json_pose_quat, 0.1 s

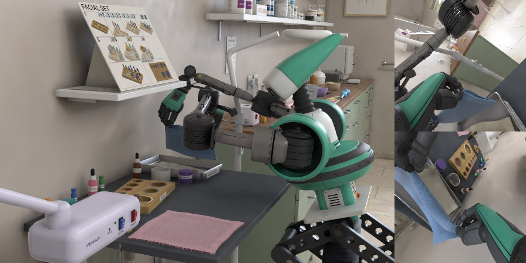R 704 -274 960, 34 -29 -89, 10 96 -28, 0, tips 17 47 121, 21 63 124, 3 58 125, -13 57 121, -27 59 109. L 514 -228 954, 34 -29 -90, 10 96 -27, 0, tips 15 -58 119, 22 -70 125, 4 -69 124, -12 -67 122, -28 -69 109. Base. Camera -189 1764 1343, 35 -92 -18, -93 -36 2
{"right": {"position": [0.704, -0.274, 0.960], "rotation": [0.176, 0.023, 0.973, -0.147], "gripper": 0.000, "thumb": [0.017, 0.047, 0.121], "index": [0.021, 0.063, 0.124], "middle": [0.003, 0.058, 0.125], "ring": [-0.013, 0.057, 0.121], "little": [-0.027, 0.059, 0.109]}, "left": {"position": [0.514, -0.228, 0.954], "rotation": [0.178, 0.027, 0.973, -0.144], "gripper": 0.000, "thumb": [0.015, -0.058, 0.119], "index": [0.022, -0.070, 0.125], "middle": [0.004, -0.069, 0.124], "ring": [-0.012, -0.067, 0.122], "little": [-0.028, -0.069, 0.109]}, "base": [0.000, 0.000, 0.000]}

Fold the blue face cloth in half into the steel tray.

{"right": {"position": [0.716, -0.280, 0.958], "rotation": [0.176, 0.022, 0.972, -0.152], "thumb": [0.019, 0.067, 0.110], "index": [0.020, 0.050, 0.120], "middle": [0.004, 0.050, 0.121]}, "left": {"position": [0.527, -0.234, 0.952], "rotation": [0.178, 0.026, 0.972, -0.150], "thumb": [0.018, -0.074, 0.109], "index": [0.021, -0.054, 0.120], "middle": [0.004, -0.064, 0.122]}}
